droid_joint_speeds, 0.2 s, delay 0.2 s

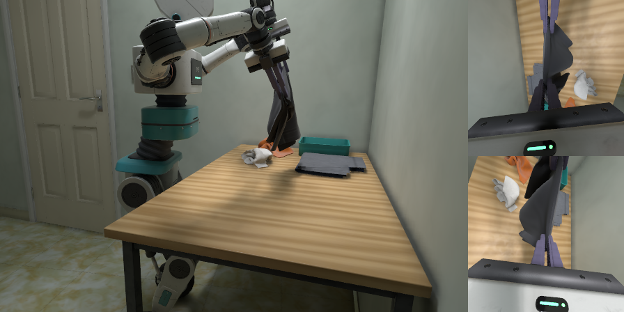R joints 110 67 -85 117 -76 70 -27, 474 -191 1097, 41 44 -80, 91 -25 33, 6. L joints 120 3 -80 75 95 -101 -20, 484 -47 1180, 37 -3 -93, -92 7 -37, 8. Torso joints 341. Base. Camera 411 -1249 1120, -9 97 -22, 100 9 2

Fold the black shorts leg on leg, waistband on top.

[-0.02, -0.02, 0.00, 0.01, -0.02, -0.05, 0.03, 0.83, -0.01, -0.01, 0.00, -0.03, 0.00, -0.01, -0.03, 0.96, 0.000, 0.000, 0.000, 0.00]
